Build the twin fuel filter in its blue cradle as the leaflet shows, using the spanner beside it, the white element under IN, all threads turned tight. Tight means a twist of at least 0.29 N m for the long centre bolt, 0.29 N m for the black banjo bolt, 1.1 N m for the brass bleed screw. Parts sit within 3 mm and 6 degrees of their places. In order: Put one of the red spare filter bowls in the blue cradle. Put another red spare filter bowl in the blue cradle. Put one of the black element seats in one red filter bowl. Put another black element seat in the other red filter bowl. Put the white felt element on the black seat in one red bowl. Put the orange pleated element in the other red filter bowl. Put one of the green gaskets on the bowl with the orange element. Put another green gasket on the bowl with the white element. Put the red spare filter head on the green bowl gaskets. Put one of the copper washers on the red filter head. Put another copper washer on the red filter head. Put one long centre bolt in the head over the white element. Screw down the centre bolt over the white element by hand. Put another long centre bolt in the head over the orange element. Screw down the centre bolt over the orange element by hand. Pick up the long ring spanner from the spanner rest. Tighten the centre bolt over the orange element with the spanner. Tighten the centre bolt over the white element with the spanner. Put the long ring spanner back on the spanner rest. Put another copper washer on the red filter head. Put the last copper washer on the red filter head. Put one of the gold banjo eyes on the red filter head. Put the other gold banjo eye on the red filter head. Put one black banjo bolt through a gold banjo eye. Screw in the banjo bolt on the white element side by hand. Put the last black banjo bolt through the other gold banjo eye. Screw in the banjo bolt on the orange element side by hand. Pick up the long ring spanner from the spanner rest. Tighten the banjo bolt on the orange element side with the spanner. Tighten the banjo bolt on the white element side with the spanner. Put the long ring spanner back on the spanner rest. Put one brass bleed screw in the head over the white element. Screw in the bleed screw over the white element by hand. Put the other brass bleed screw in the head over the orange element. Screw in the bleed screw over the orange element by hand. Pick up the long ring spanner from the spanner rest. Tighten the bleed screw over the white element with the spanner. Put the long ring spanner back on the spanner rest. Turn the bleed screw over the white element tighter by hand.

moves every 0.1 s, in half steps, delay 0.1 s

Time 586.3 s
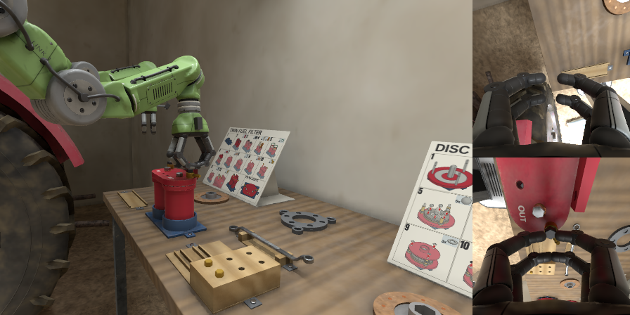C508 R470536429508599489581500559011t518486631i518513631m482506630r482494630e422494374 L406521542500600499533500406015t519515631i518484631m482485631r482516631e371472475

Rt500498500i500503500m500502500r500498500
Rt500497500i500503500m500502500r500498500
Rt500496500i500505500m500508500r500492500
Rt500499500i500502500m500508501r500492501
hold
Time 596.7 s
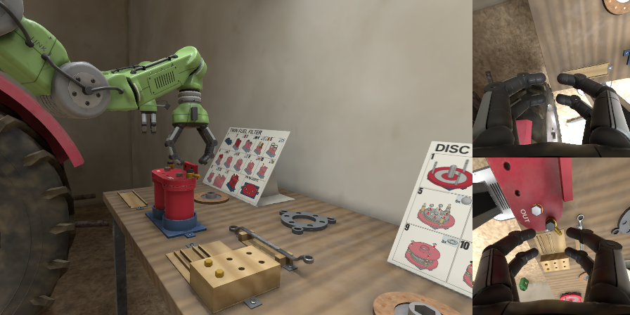C508 R469530429505599487593500538079t518453648i518548648m482547648r482453648e423491376 L406521542500600500533500406015t519515631i518484631m482485631r482516631e371472475

Rt500482498i500518497m500518497
Ri500506498r500494498
hold
R500500497500498500500t500502500i500498500m500498500r500501500
R508504491500482503500t500502500m500498500r500502500
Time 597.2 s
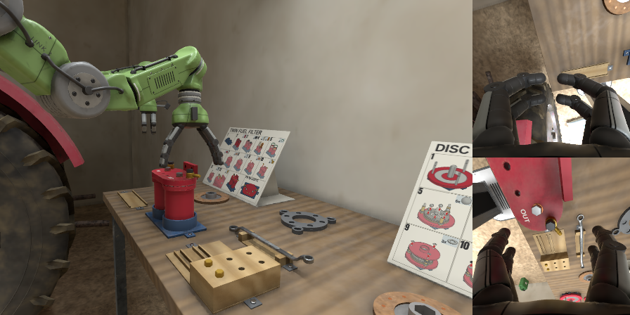C508 R469530429505599487592500538126t518426647i518574647m482574647r482426647e423491376 L406521542500600499533500406015t519515631i518484631m482485631r482516631e371472475

R518510487499462506500t500503500m500497500r500503500
R522514483499454506500i500498501m500498501r500502501
R524514485499452506500t500506502i500492503m500492503r500508503
R524514485499454506500t500504500i500496500m500496500r500504500
R524514485502454506500i500498499m500498499r500502499
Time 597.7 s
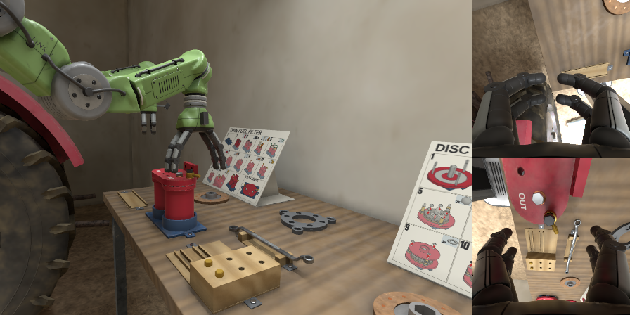C508 R474533426505599488574505568120t518432648i518568648m482568648r482432648e425492374 L406521542500600500533500406015t519515631i518484631m482485631r482516631e371472475

R522514483502452506500t500501499i500501498m500500498r500500498
R521512484501452504500t500502500i500499499m500498499r500501499
R522512483499454506500t500503499i500497499m500496499r500503499
R524514485499454506500t500504500i500496500m500496500r500504500
R522514486501452504500i500496500m500496500r500504500
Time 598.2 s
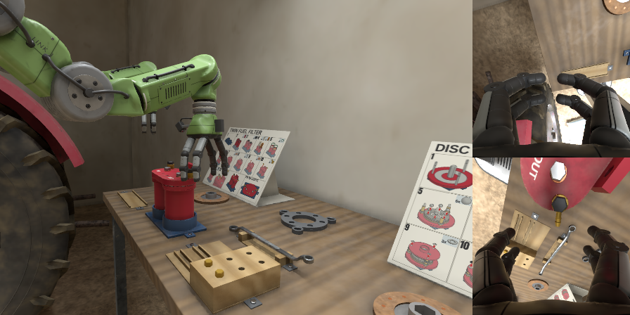C508 R481538422503599490534508594111t518437647i518564647m482562647r482436647e427492373 L406521542500600500533500406015t519515631i518484631m482485631r482516631e371472475

R522514486501452504500t500503500i500495500m500495500r500505500
R522514483501454504500
R522514483501454504500t500505500i500496500m500495500r500504500
R521514484501452504500t500502500i500496500m500495500r500505500
R521514484501452504500t500505500i500495500m500495500r500505500
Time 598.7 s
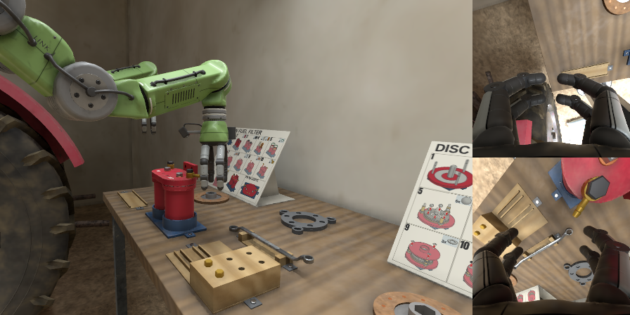C508 R486542419503600492495508600101t518441647i518559647m482557647r482442647e430492371 L406521542500600499533500406015t519515631i518484631m482485631r482516631e371472475

R524514485502454503500t500507500m500495500r500505500
R524514485501454502500t500505500i500495500m500495500r500505500
R524512485501454502500t500507500i500495500m500495500r500505500
R522512486500452503500t500503500i500495500m500495500r500505500
R522514483501452504500t500506500i500495500m500495500r500505500
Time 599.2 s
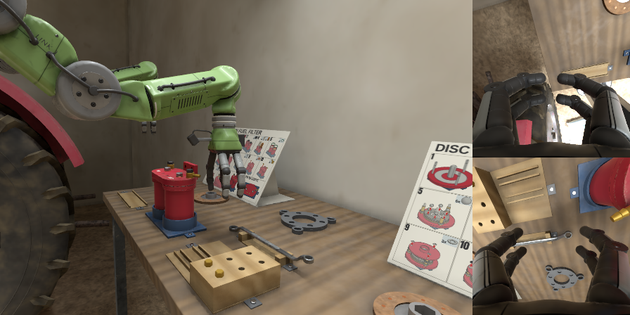C508 R492546416503600494453507588086t518449647i518552647m482550647r482449647e432491370 L406521542500600499533500406015t519515631i518484631m482485631r482516631e371472475

R521514484502454503500t500503500i500495500m500495500r500505500
R524514485501454502500t500501500i500495500m500495500r500505500
R524514485501452502500t500503500i500495500m500495500r500505500
R522514486502452503500t500502500i500495500m500496500r500505500
R521514484502454503500t500505500i500495500m500495500r500505500
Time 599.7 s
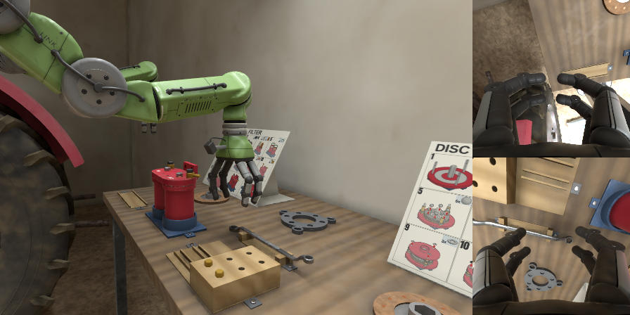C508 R499550413502600495420504560075t518454647i518545647m482543646r482456647e436490369 L406521542500600500533500406015t519515631i518484631m482485631r482516631e371472475

R522512483501454502500i500495500m500496500r500505500
R524514485501452502500t500506500i500495500m500495500r500505500
R522514486501452502500i500495500m500496500r500505500
R522514486501452502500t500505500i500495500m500495500r500505500
R522514483503454500500t500505500i500495500m500495500r500505500
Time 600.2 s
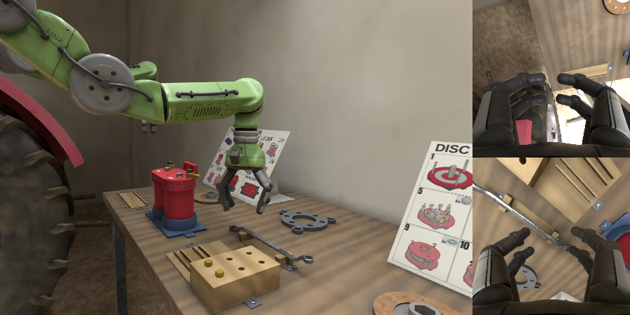C508 R505554410501600497402501520061t518461647i518538647m482537647r482463647e440489369 L406521542500600500533500406015t519515631i518484631m482485631r482516631e371472475

R521512484503454500500t500505500i500495500m500495500r500505500
R522512486503452500500t500505500i500495500m500495500r500505500
R522514486501452502500t500505500i500495500m500495500r500505500
R522514486501454502500t500505500i500495500m500495500r500505500
R522512483502454499500t500505500i500495500m500495500r500505500
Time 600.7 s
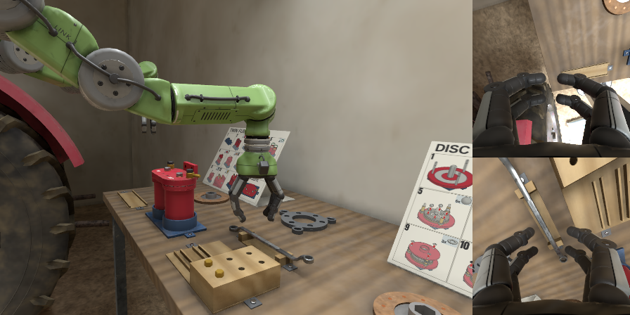C508 R511558406500600498403500477047t518468647i518531647m482530647r482470647e445486369 L406521542500600500533500406015t519515631i518484631m482485631r482516631e371472475

R524512485502452499500t500506500i500495500m500496500r500505500
R519514486503456500500t500503499i500496499m500497499r500503499
R513506490503472500500t500507498i500491498m500491498r500509498
Rt500502500i500498500m500498500r500502500
Rt500505499i500494499m500494499r500507499
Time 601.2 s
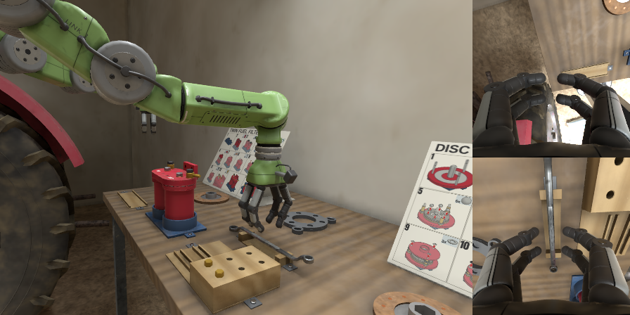C508 R516561404500600500416500446031t518476646i518523646m482522645r482477646e448484368 L406521542500600500533500406015t519515631i518484631m482485631r482516631e371472475

Rt500498501i500503501m500504501r500497501
Rm500503501r500497501
hold
hold
R497500500
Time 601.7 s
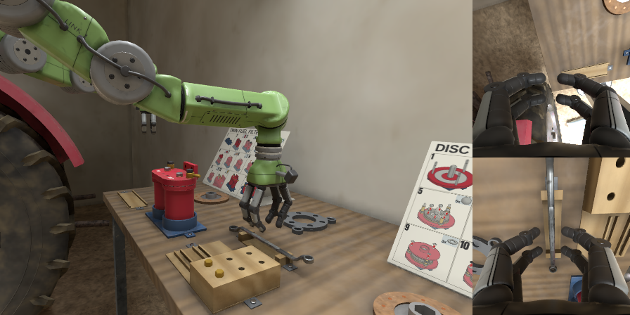C508 R516561404500600500416500446033t518475647i518525646m482524647r482476647e448485368 L406521542500600500533500406015t519515631i518484631m482485631r482516631e371472475

hold
hold
hold
R498512497t500502499i500498499m500497499r500503499
R498528497t500507498i500491497m500490497r500510497
R498536497t500504500i500496500m500496500r500504500
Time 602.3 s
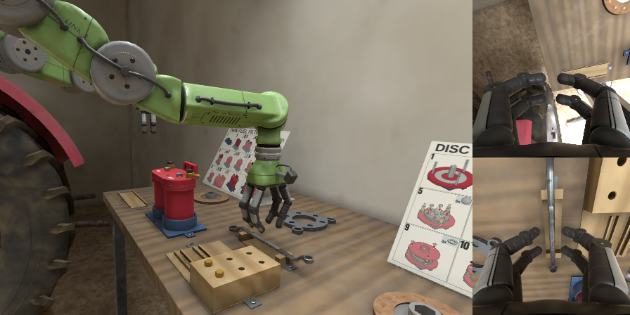C508 R516563404500600500416500446032t518476646i518524646m482523646r482477646e449485369 L406521542500600500533500406015t519515631i518484631m482485631r482516631e371472475

R499534498t500507498i500489497m500489497r500511497
R498530497t500499502i500502502m500502502r500498502
R498522497t500504499i500494499m500494498r500507498
R496512498t500498502i500504502m500505502r500495502
Ri500503501
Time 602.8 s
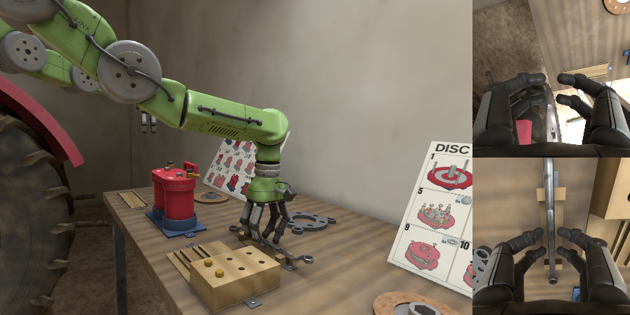C508 R516571404500600500416500446019t518482646i518517645m482516645r482485645e450484370 L406521542500600500533500406015t519515631i518484631m482485631r482516631e371472474

hold
Rt500502500i500499501m500499501r500502501
Rt500506499i500496500m500495500r500505500
Rt500506500
Rt500505500i500495500m500494500r500506500
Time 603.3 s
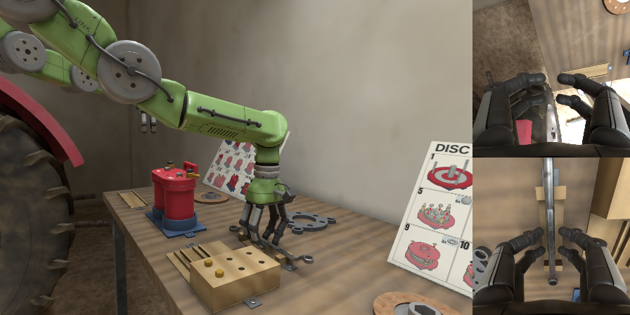C508 R515571404500600500416500446018t518484646i518517647m482517647r482484647e450484370 L406521542500600500533500406015t519515631i518484631m482485631r482516631e371472475

Rt500504500i500495500m500495500r500505500
Rt500505500m500495500r500505500
Rt500501500i500495500m500499500r500501500
Rt500506497i500492497m500491496r500509496
Rt500517491i500476488m500475487r500525487
Rt500527485i500464477m500462476r500538476
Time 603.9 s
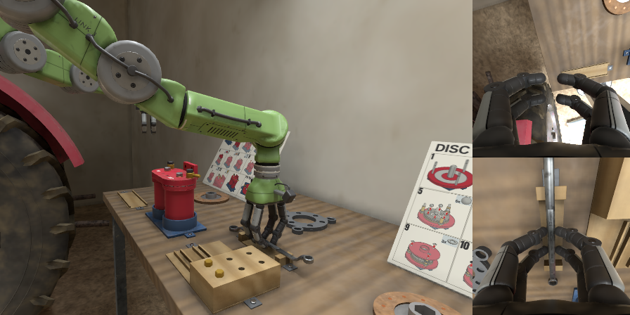C508 R515571404500600500416500446008t518488647i518512647m482513647r482488647e450484370 L406521542500600500533500406015t519515631i518484631m482485631r482516631e371472475

Rt500528483i500461473m500460473r500540472
Rr500539473
hold
hold
hold
R499490498
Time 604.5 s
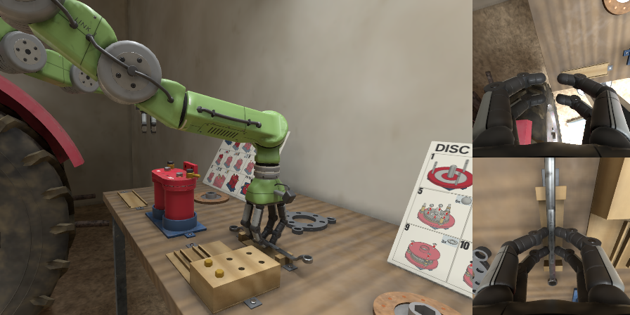C508 R515571404500600500416500446006t518490646i518512646m482512646r482490646e450484370 L406521542500600500533500406015t519515631i518484631m482485631r482516631e371472474

R500480497
R500464497
R498448497500498500500
R497422500
R495398504500496500500
